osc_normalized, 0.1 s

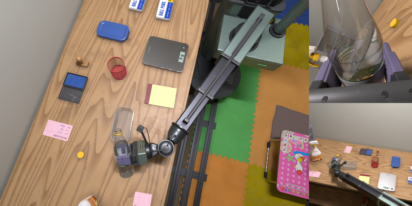R 789 -452 123, 38 -92 -1, -55 -22 -81, 60. Camera 752 -324 935, -25 -6 -97, -25 97 0

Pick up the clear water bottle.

[0.009, -0.017, 0.001, 0.019, -0.064, -0.014, -0.07]
